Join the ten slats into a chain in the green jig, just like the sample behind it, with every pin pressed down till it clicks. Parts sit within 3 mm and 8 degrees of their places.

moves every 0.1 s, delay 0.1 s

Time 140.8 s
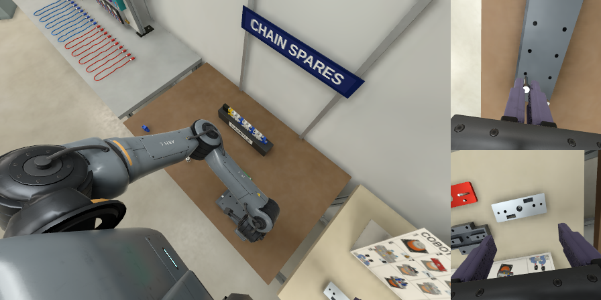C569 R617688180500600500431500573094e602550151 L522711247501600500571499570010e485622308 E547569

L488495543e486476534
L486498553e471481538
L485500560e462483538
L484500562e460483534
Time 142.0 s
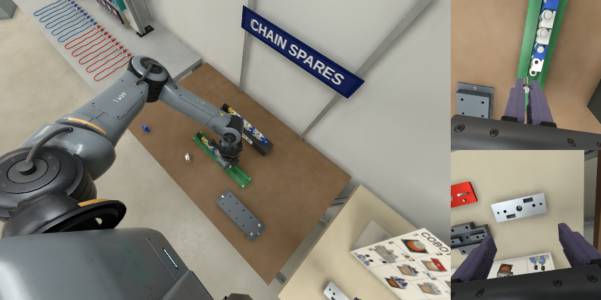C569 R617688180500600500431500573094e602550151 L504708316500600500571501570010e447598341 E547569

L498502508
hold
hold
hold
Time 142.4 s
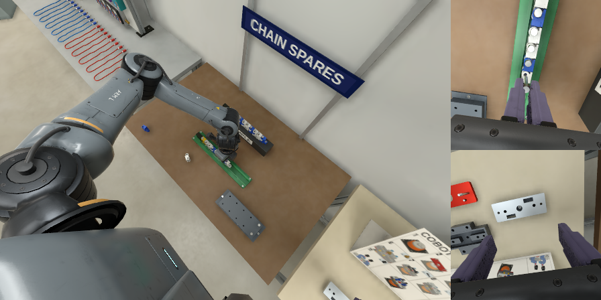C569 R617688180500600500431500573094e602550151 L502708321500600500571500570010e444597341 E547569

L500503499e503499500
L500506499499500500500
L501508500
L500508500499500500500
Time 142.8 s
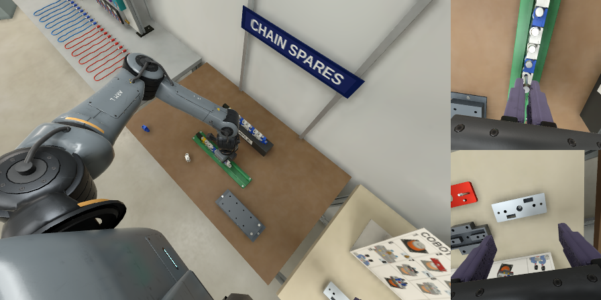C569 R617688180500600500431500573094e602550151 L502710321500600499571501570010e445598341 E547569

L500509499
L500510500
L500509500
L500506500500500500510
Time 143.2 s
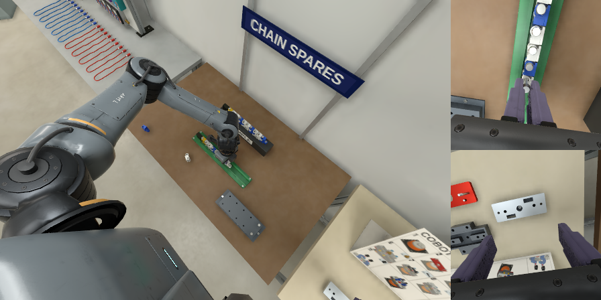C569 R617688180500600500431500573094e602550151 L502714321499600498571502570010e446600340 E547569

L500505500
hold
hold
hold
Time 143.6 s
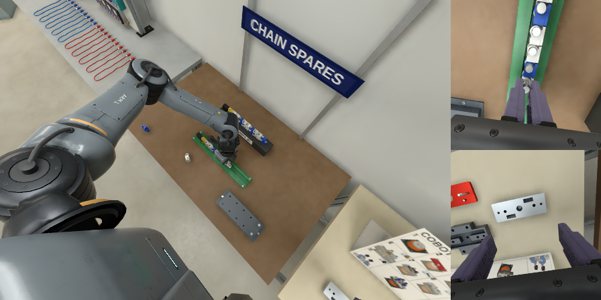C569 R617688180500600500431500573094e602550151 L503715321499600498571502570010e447601340 E547569

hold
hold
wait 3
L499493500501500500500
L499488500502500500479
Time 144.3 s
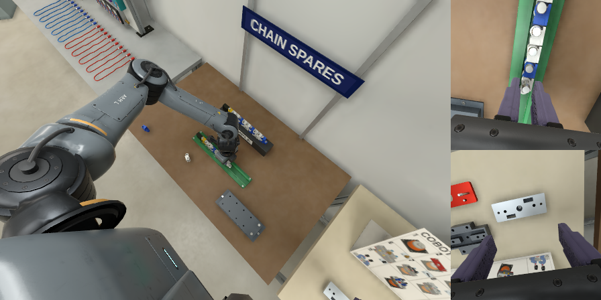C569 R617688180500600500431500573094e602550151 L503716321499600498571502570020e447601340 E547569

L500492500
hold
hold
L500499500
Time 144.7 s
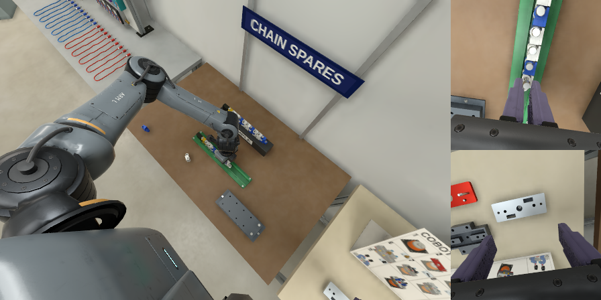C569 R617688180500600500431500573094e602550151 L502712321499600500571500570005e446599340 E547569

hold
hold
hold
L500506500
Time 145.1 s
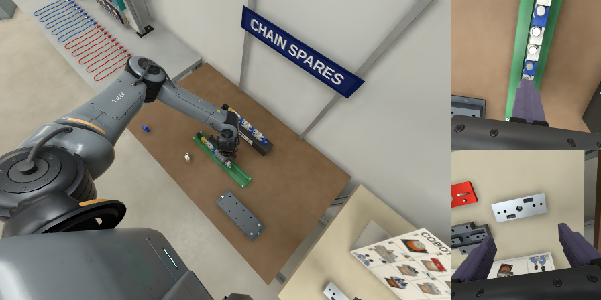C569 R617688180500600500431500573094e602550151 L502712321499600500571500570000e446599340 E547569

L500512500
L500513500
L500513500
L499515499
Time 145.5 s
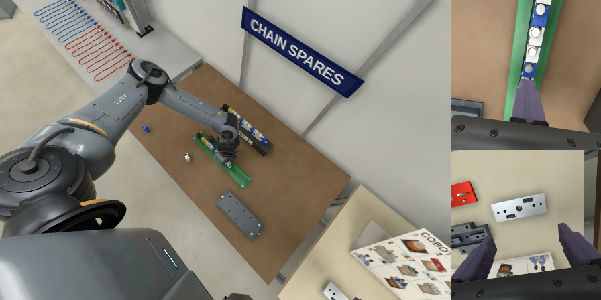C569 R617688180500600500431500573094e602550151 L502716321499600500571500570000e446601340 E547569

L499512499
L500508500
hold
hold
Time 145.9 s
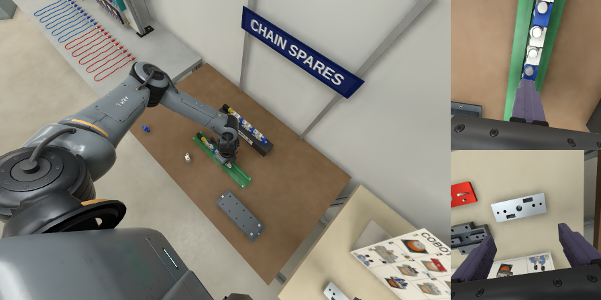C569 R617688180500600500431500573094e602550151 L502718321499600500571501570000e447602339 E547569

L500502499
L500497499500500499538
L499494500500499499500
L498493501501497500500
L494496501500490500500e495496502
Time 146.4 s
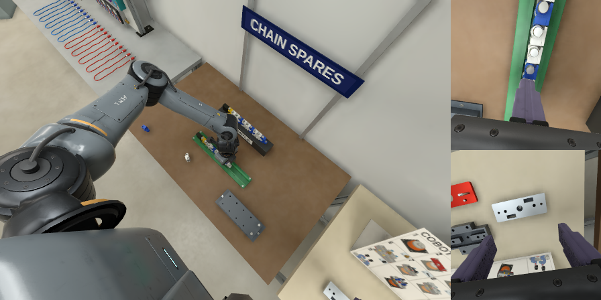C569 R617688180500600500431500573094e602550151 L502716321500600500571500570000e446602339 E547569

L489499501500482500500
L481500503500472500500
L476500503500464500500
L473501504500460500500
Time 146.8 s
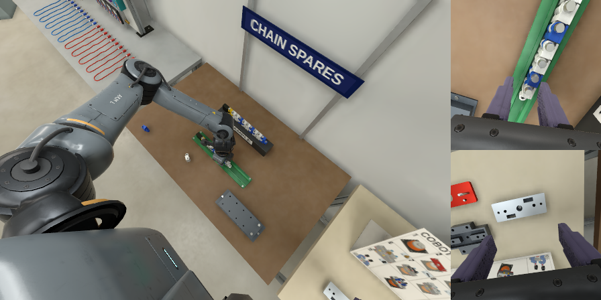C569 R617688180500600500431500573094e602550151 L497715322500600500550500587038e441601340 E547569

L473501504500459500500
L473500504500458500500e472498499
L473500503500458500500e473496499
L473500504500458500500e473496497
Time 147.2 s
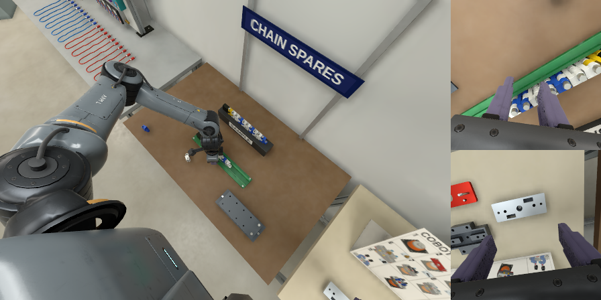C569 R617688180500600500431500573094e602550151 L485716323500600500489500599038e428602339 E547569

L473500503500458500500e473496496
L473500503500459500500e473496495
L474500504500459500500e475495495
L473500504500458500500e476493495
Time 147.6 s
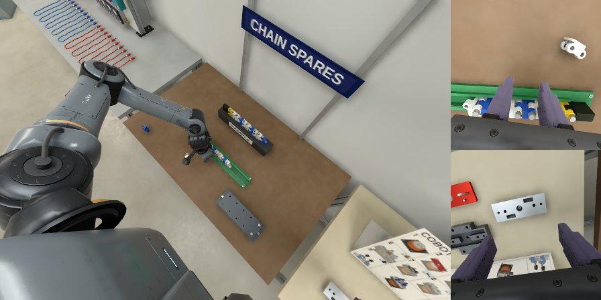C569 R617688180500600500431500573094e602550151 L474715325500600500432500574038e416600338 E547569

L473500504500458500500e477492495
L473501503500458500500
L475502503500461500500
L482503502500472500500
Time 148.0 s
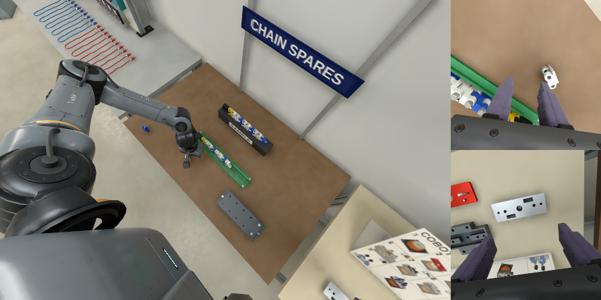C569 R617688180500600500431500573094e602550151 L462716327499600500402499518038e406597335 E547569

L490502502500484499500
L494502501500490500500
L494502501500491500500
L495502500500491500500
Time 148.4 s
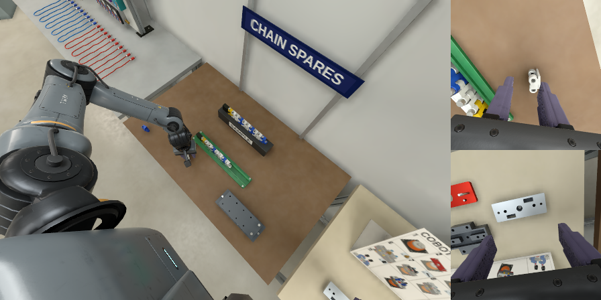C569 R617688180500600500431500573094e602550151 L456717327500600500401500487038e401595334 E547569

L495502500500491500500e491506493
L495502501500491500500e484513486
L494503500500491500500e482516482
L494503501500492500500e485514484
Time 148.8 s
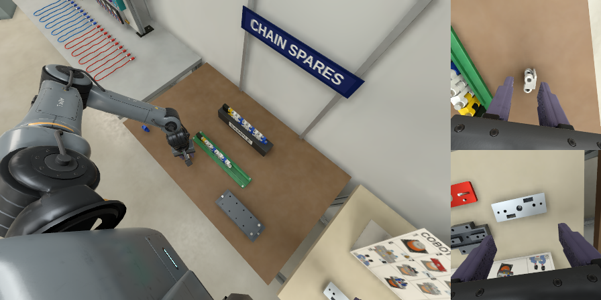C569 R617688180500600500431500573094e602550151 L454717327500600500404500473038e397598330 E547569

L496502501e491507491
hold
hold
hold
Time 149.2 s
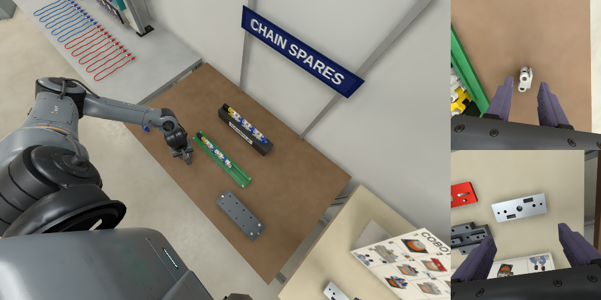C569 R617688180500600500431500573094e602550151 L452718328500600500406500466038e393601326 E547569

L500506501500499500500
L500511502500498500500
L500512501
L500511500
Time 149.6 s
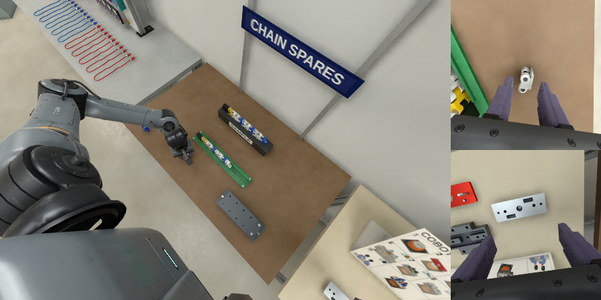C569 R617688180500600500431500573094e602550151 L452720328500600500406500465038e394603326 E547569

L500509500
L500507501
hold
hold
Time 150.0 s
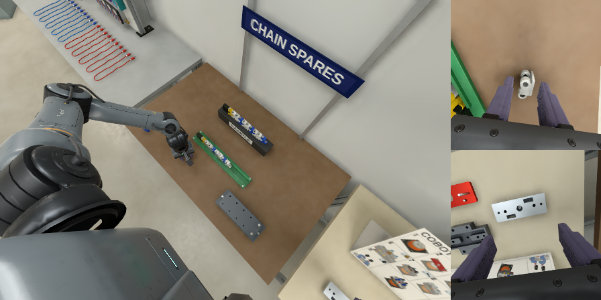C569 R617688180500600500431500573094e602550151 L452724328500600500406500465038e395606325 E547569

L500500500501500500462
L500500500
L500500499500500500500
hold
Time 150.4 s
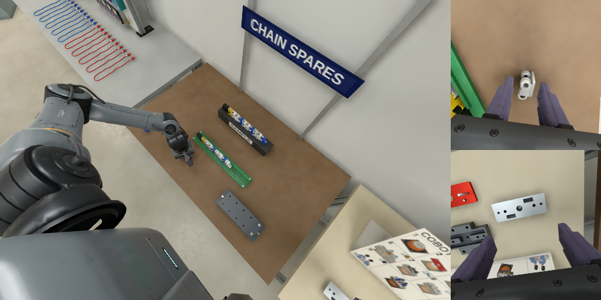C569 R617688180500600500431500573094e602550151 L452725328500600500406500465038e395606325 E547569

hold
hold
hold
hold
L501496500
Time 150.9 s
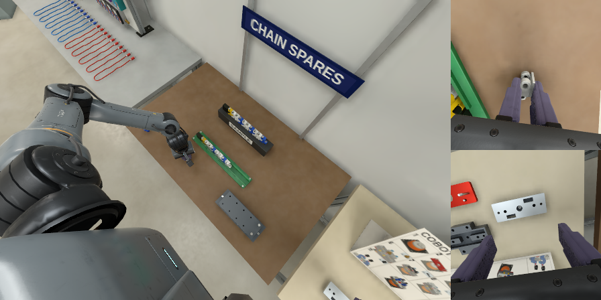C569 R617688180500600500431500573094e602550151 L452725328500600500406500465018e395606325 E547569

L502492500500503500500
L508486499500510500500
L515481496500519500500
L523478493500529500500
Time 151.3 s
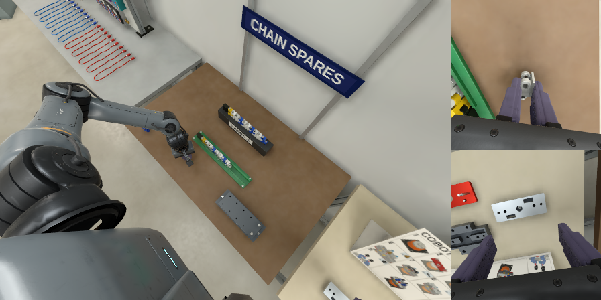C569 R617688180500600500431500573094e602550151 L453721328500600500404500471018e395604326 E547569

L528477492500536500500
L531479491500540501500
L533484491500541501500
L533490491500541500500
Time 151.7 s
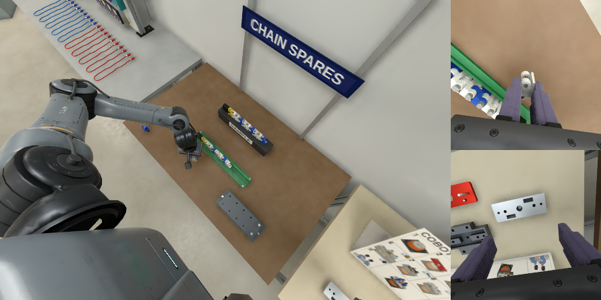C569 R617688180500600500431500573094e602550151 L465712325500600500403500523018e400605328 E547569

L532496490500541500500
L532499490500542501500e531512505
L533500491500542501500
L533500492500542500500
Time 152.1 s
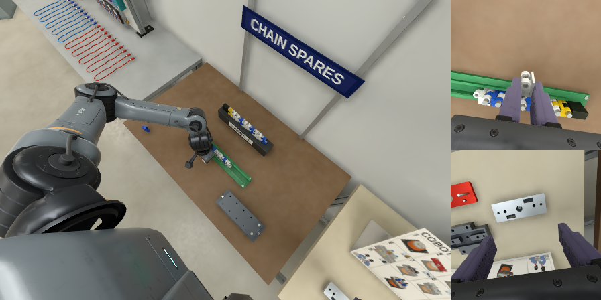C569 R617688180500600500431500573094e602550151 L479709320500600500435500576018e412611330 E547569

L532500490500541500500
L532500490500541500500
L533500491500542500500
L533500491500542500500
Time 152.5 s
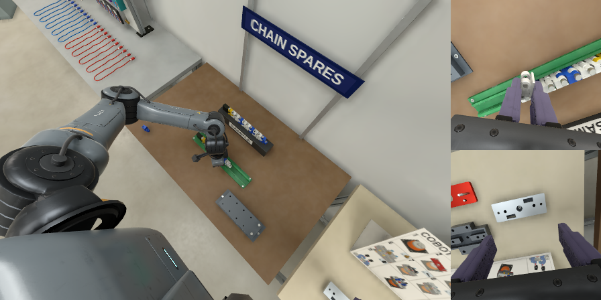C569 R617688180500600500431500573094e602550151 L494709316500600500493500600018e426616331 E547569

L532502491500541500500
L529510491500538500500
L525517493500533500500e530503496
L517518495500523500500
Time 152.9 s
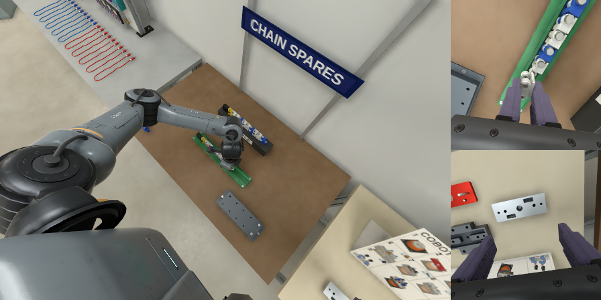C569 R617688180500600500431500573094e602550151 L508711313500600500552500585018e441618330 E547569

L510514498500513500500
L504508498
L501502499500501499500
hold
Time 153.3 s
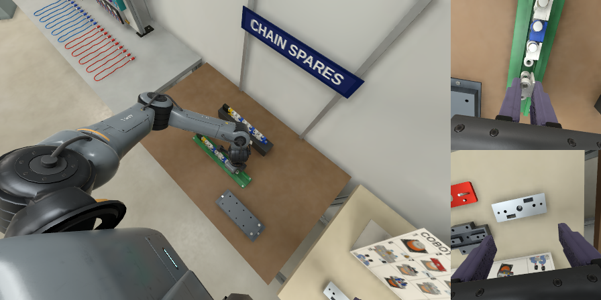C569 R617688180500600500431500573094e602550151 L513717311499600500571500571018e448619329 E547569

hold
L500506501
L500511502
L499513502
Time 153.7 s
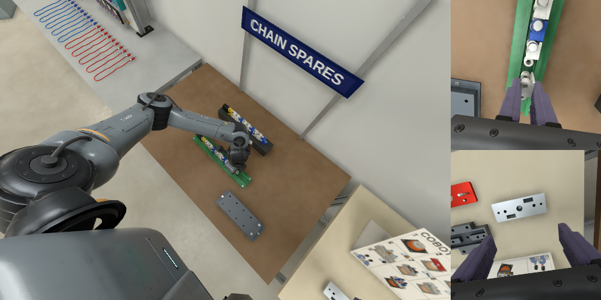C569 R617688180500600500431500573094e602550151 L513718311500600500571500571018e447620329 E547569

L497511503
L494506506
L491501508
L491500508
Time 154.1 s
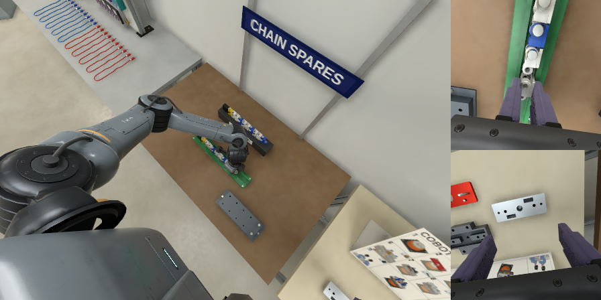C569 R617688180500600500431500573094e602550151 L512723313500600500571500571018e446620328 E547569

L493500507
L497500504
L498500502500499501512
L499500501
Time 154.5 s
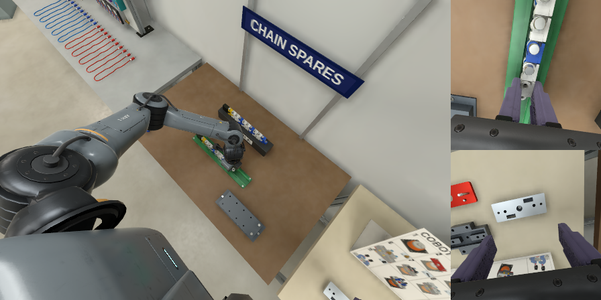C569 R617688180500600500431500573094e602550151 L509723316500600500571500571018e444620329 E547569

L500500501500500500500
hold
hold
hold
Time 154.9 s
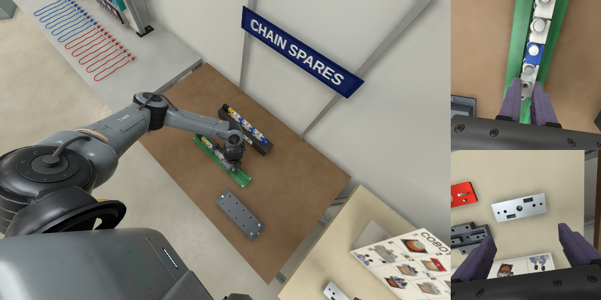C569 R617688180500600500431500573094e602550151 L508723316500600500570500571018e444619329 E547569

hold
hold
hold
hold
L500493500
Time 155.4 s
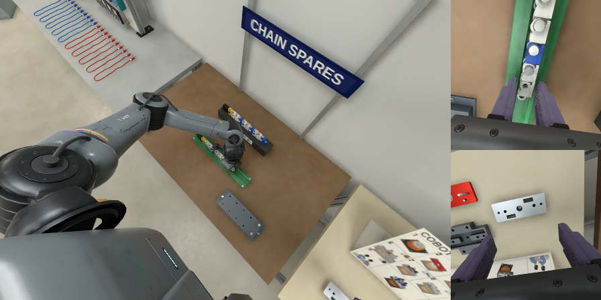C569 R617688180500600500431500573094e602550151 L508723316500600500570500571030e444619329 E547569

L501487499
L502485495
L506487486
L513493471
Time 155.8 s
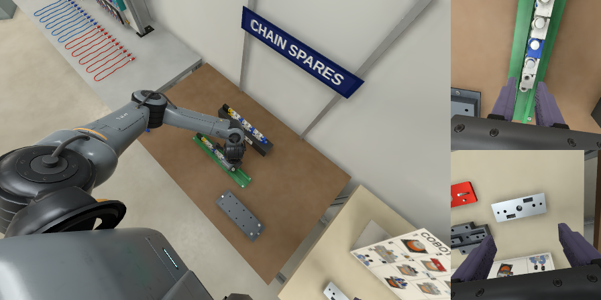C569 R617688180500600500431500573094e602550151 L509717314500600500570500571030e443618330 E547569

L520498457
L524500445
L526500440
L527500437500501500500e541515473
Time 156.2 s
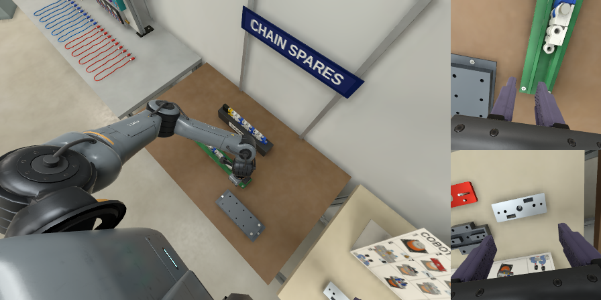C569 R617688180500600500431500573094e602550151 L518716294500600500570500571030e452623325 E547569

L527500437
L527500438
L526501439
L525502444
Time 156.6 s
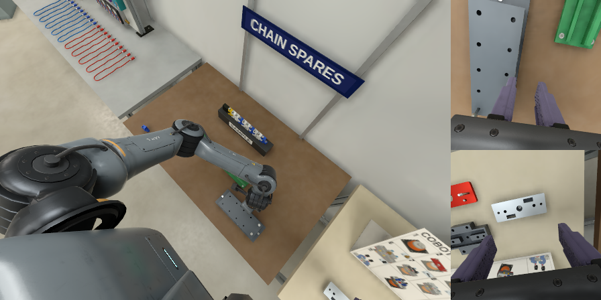C569 R617688180500600500431500573094e602550151 L530716267500600500571500570030e470629311 E547569

L521503451
L514503466
L508502481
L503500494
